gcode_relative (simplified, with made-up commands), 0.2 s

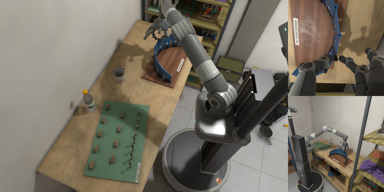R 452 -585 186, 10 -2 -99, 99 -11 11, 16, tips 0 -21 176, 30 97 176, 0 19 178, -30 97 175. Base. Camera 361 697 1338, 9 -55 -83, -99 -15 0

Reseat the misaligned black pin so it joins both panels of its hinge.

G91 G1 X0.0 Y-0.1 Z10.3 A0.0 B0.0 C0.0 S28.5
M100 (thumb) 0.0 1.0 0.1
M100 (index) 0.0 4.7 -2.9
M100 (middle) 0.0 -1.2 0.0
M100 (ring) 0.0 5.0 -3.8
